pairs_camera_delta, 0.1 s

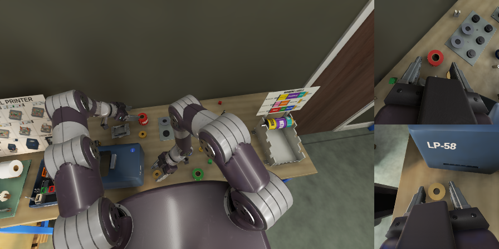R -148 239 884, -61 63 49, -41 -77 49, 59. L -289 -59 962, 51 4 86, 63 66 -41, 71. Base. Camera 902, 0 -53 -85

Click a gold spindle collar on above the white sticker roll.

R: position x=-2 y=+3 z=+4 rotation rx=+0.1 ry=+0.1 rz=+0.1 | L: position x=+0 y=+0 z=+0 | base forward=+0 left=+0 turn_left=+0.0
